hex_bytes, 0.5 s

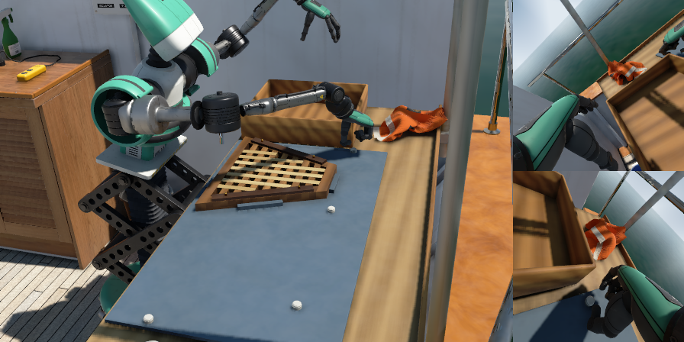R 256 789 1583, -1 100 0, 88 1 47, 17, tips 17 25 106, 17 70 108, 6 44 75, -10 40 66, -21 39 59. L 187 576 2002, 0 100 0, -95 0 32, 96, tips 15 12 123, 21 -106 124, 4 -106 125, -12 -107 122, -28 -104 102. Base. Camera 1677, -3 48 88, 100 6 0

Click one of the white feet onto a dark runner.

7F980F848800800800D1A800800800800800800800800800800800800800800800800800800800800800000800800800800800800800800800800800800800800800800800800
